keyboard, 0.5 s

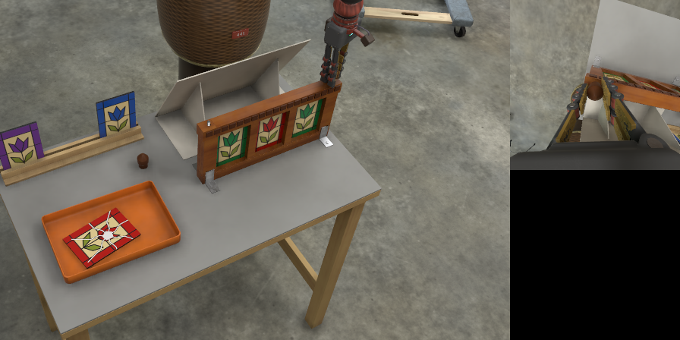R 319 1118 1342, 2 100 -1, -68 1 -73, 29. Base. Camera 1354, 7 75 66, 100 -9 0

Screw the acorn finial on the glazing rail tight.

> a1 z13
